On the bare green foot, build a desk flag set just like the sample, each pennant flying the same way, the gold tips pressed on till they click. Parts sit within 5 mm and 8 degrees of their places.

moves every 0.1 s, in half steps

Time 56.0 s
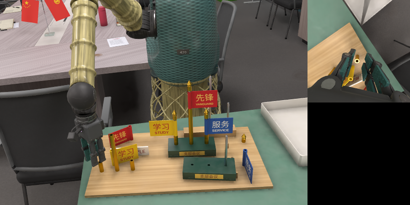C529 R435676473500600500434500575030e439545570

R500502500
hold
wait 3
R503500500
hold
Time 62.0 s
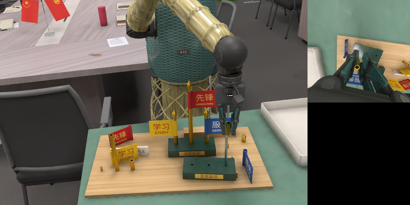C529 R544643457499600501402499518014e497553562

hold
hold
hold
R499498502
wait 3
R498504506498498499500
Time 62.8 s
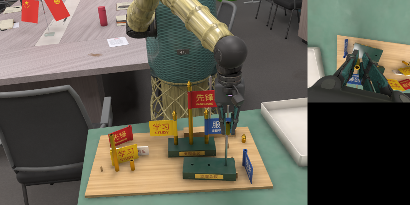C529 R544643457499600501402499518014e496553563

R497508513498498496500
R496508510498500496500
R499508504
R499508502
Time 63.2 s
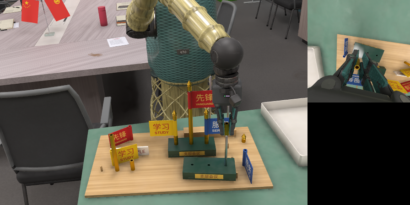C529 R543645459502600499401502517014e494551563

R500508500
R500506500
R500508500
hold
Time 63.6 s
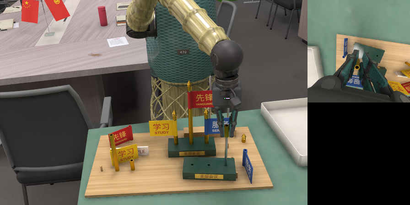C529 R543647459501600500401502517014e494551563

R502502501
hold
hold
R500510500
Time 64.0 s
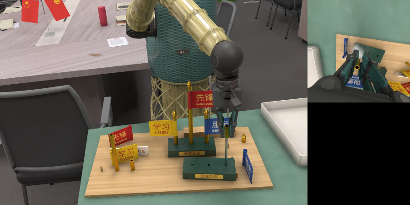C529 R543647459501600500401502517014e494551563

R500524500
R500544500
R500562500
R500578500
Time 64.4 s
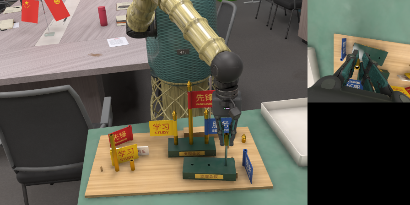C529 R543657459501600500401501517014e495555561

R500582500
R502572501
R502554501
R500536503
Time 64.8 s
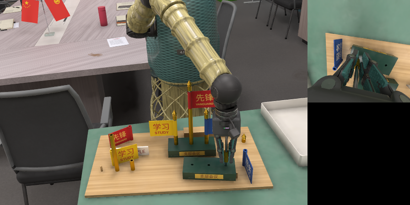C529 R543672459501600500401501517014e496562557

R500522500
R500514500
R500508500
hold
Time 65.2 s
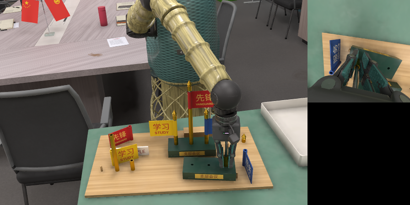C529 R543676459501600500401502517014e497564557

R502502501
hold
hold
R500500500
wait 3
R500500500500500500516
hold
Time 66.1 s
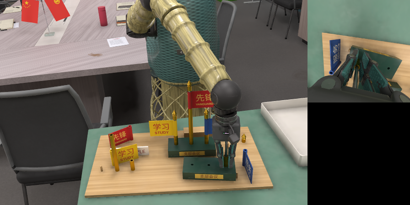C529 R543676459501600500401502517020e497564557

hold
hold
R502494501
R502482501
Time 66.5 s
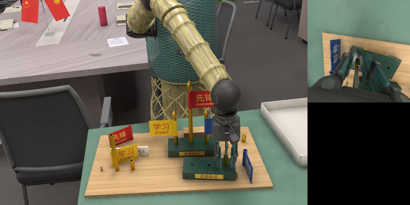C529 R543675459502600500401502517030e497564557

R502462501
R500434500
R500412500
R499398502
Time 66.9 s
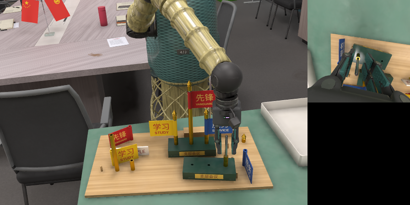C529 R543660459502600499401502517030e496557560

R503400503
R513414503
R527444508
R549484517500496503500
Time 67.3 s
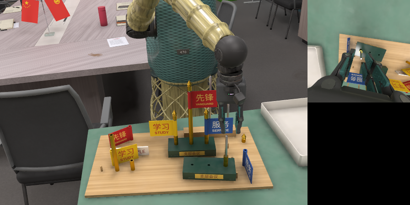C529 R547644460501600499401501517030e497550565

R562516523500492503500
R564532527502488501500
R551544526502486501500e514518493
R530562521500484500500e489526479
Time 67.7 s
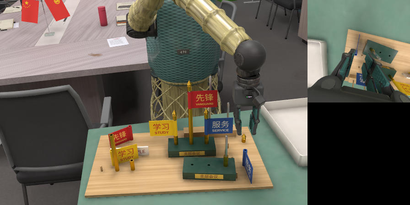C529 R560652466500600500400500507030e504553565

R515576513500484500500e487532475
R506578505500488500500e497534479
R506564502500492500500e503530484
R503542503
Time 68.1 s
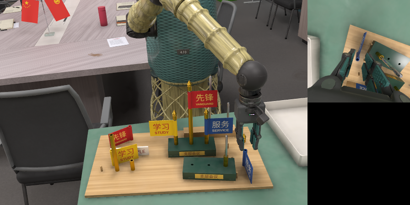C529 R562667467499600500400499499030e503560560

R499524502
R497514500
R500508500
hold
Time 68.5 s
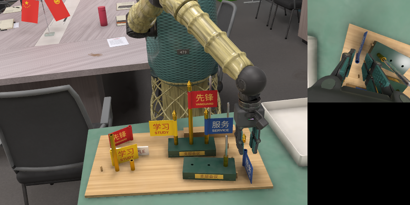C529 R561670467499600500400499499030e503561559

R500498500
hold
hold
R500508500
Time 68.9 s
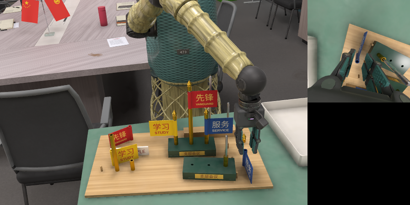C529 R561670467500600500400500499030e503561559

R501516498
R501524498
R500528500
R499526502
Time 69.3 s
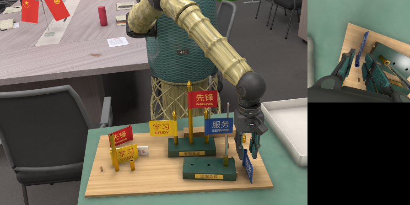C529 R561676467499600500400499499030e504564558

R500520500
R500512500
R502506501
hold
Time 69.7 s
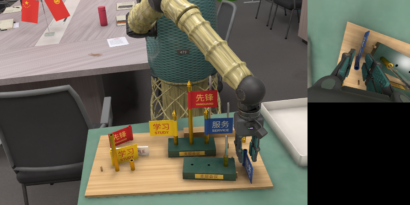C529 R561678467499600500400499499030e504566558

hold
hold
R500500500500500500470
hold
hold
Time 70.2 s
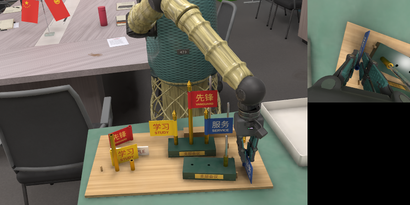C529 R561678467499600500400499499013e504566558

hold
R500492500
R500480500
R500466500
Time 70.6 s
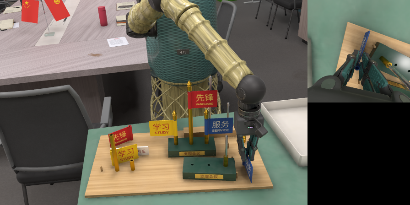C529 R561676467499600500400499499013e504565558

R500456500
R499444502500492500500
R499430502500478500500
R498412499500462500500e474470509
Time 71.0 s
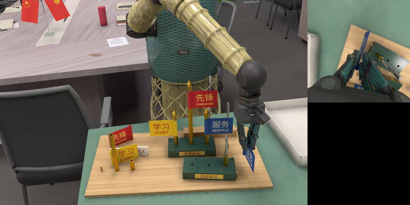C529 R561664467500600500400499491013e503558561

R499402502502444501500e466472508
R497396500502430501500
R497396500500420500500
R496402499500420500500
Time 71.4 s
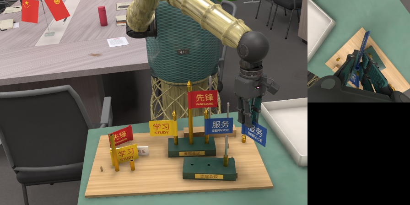C529 R561642467499600500418499443013e495552563

R489416498500430500500
R478430494502438501500
R464438487502440501500
R459456483500450500500
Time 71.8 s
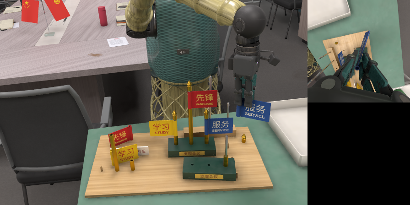C529 R556625465499600500455499411013e489549563

R465478482500464500500
R477514487500470500500e475518486
R485548492500470500500e477524480
R490562494500474500500e483524483
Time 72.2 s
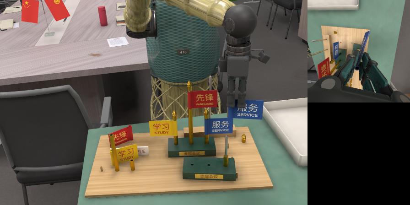C529 R550627463499600500480500402013e483552561

R496554499500484500500e491520486
R500538500e494514492
R502522501
R500512500
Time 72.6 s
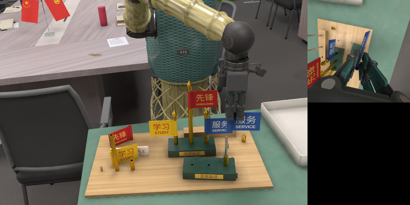C529 R549636462499600500487500401013e481555559

R500508500
R500506500
hold
hold
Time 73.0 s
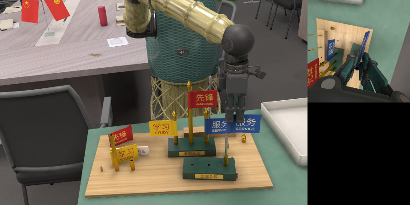C529 R549638462499600500487500401013e481556558

hold
R494504500500504500500
R492508501500508500500
R493508499500506500500
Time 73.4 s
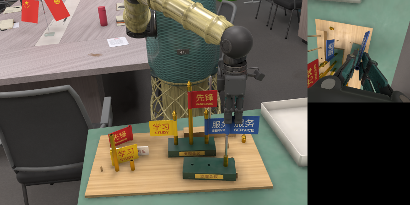C529 R548639462499600500483500401013e481556558

R496506499500504500500
R500506500
R502508501
R502510501
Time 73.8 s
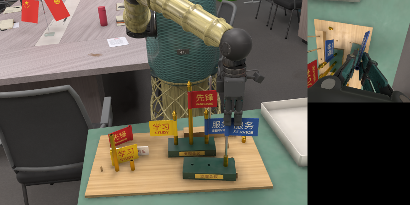C529 R548641462499600500482500402013e481556558

R500510500
hold
hold
hold
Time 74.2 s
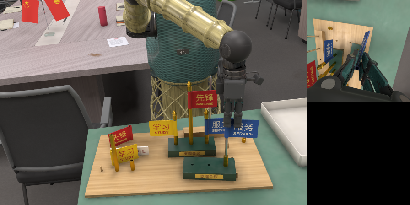C529 R548642462499600500482500402013e481557558

R502510501
R500524500
R500544500
R500558500
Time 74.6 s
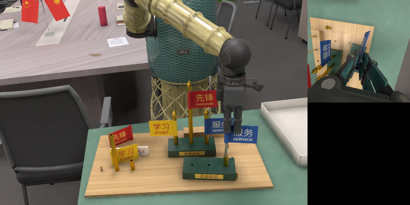C529 R548649462499600500482500402013e481559557

R500560500
R500552500
R502536501
R502522501e497512495
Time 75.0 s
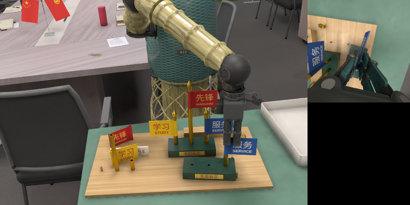C529 R548659462499600500482500402013e481563555

R500512500e494510495
R500508500
R500504500
hold
hold
